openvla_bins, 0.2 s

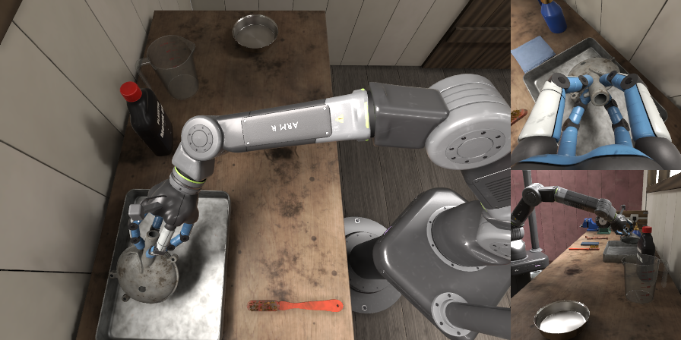R -202 147 534, -51 80 31, -27 -49 83, 19, tips 0 -17 146, 18 0 146, -1 17 145, -17 0 145. Camera 696, -2 -37 -93

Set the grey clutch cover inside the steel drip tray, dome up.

131 134 148 127 127 126 6 128 127 128 129 129 129 128 129 128 127 128 129
